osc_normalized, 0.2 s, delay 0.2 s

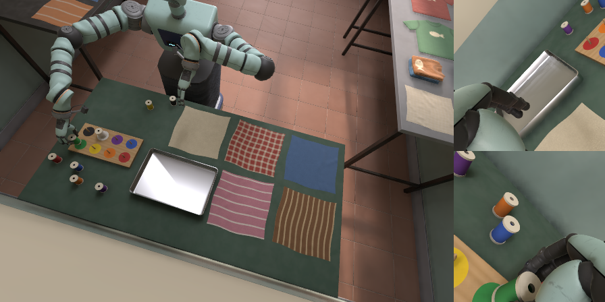R 755 -272 856, 0 1 -100, 100 -8 0, 24, tips 13 20 105, 18 56 105, 4 56 106. L 486 161 1013, 0 0 -100, -100 0 0, 81, tips 13 10 103, 18 -89 104, 3 -89 105. Base. Camera 1029 430 1754, -42 -4 -91, -26 96 8

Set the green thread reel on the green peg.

[0.000, -0.002, -0.026, 0.000, 0.000, 0.000, 0.77, 0.000, 0.000, 0.000, 0.000, 0.000, 0.000, 0.000, 0.000, 0.000, 0.000, 0.000, 0.000, 0.000, 0.000, 0.000, -1.00, 0.000, 0.000, 0.000, 0.000, 0.000, 0.000, 0.000, 0.000, 0.000, 0.000, 0.000, 0.000]
